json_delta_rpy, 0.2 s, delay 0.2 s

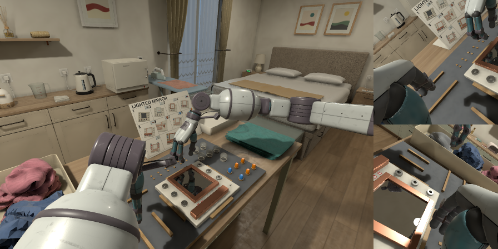R 774 -47 98, -1 -7 -100, 2 100 -7, 39, tips 22 29 153, 33 89 154, 9 88 154. L 648 278 171, 0 0 -100, -94 34 0, 119, tips 21 12 152, 30 -128 154, 6 -128 154. Base. Camera 259 440 599, 65 -62 -44, -68 -73 2

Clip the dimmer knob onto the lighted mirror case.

{"right": {"position": {"x": 16.0, "y": -10.0, "z": -4.7}, "rotation": {"roll": 0.9, "pitch": -0.2, "yaw": -5.7}, "grip": 0.15, "thumb": {"thumb_x": 1.0, "thumb_y": 16.4, "thumb_z": -4.1}, "index": {"index_x": -1.0, "index_y": -6.2, "index_z": -2.0}, "middle": {"middle_x": 0.0, "middle_y": -7.0, "middle_z": -3.2}}}
